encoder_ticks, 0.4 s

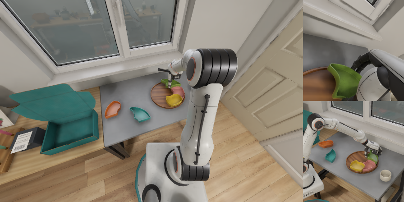R joints 1 26 104 -42 21 44, 726 -33 70, 0 0 -100, 95 -32 0, 90, tips 21 9 177, 34 120 178, 9 120 178, -14 61 79, -31 59 72. Torso joints 449. Base. Camera 16 156 727, 60 -1 -80, -1 -100 0
2060,2340,3228,1572,2286,2549,90,21,9,177,34,120,178,9,120,178,-14,61,79,-31,59,72,449,0,0,2048

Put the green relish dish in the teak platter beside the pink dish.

2059,2351,3229,1547,2274,2581,76,23,41,174,33,104,177,8,104,175,-14,61,79,-30,59,73,449,0,0,2048
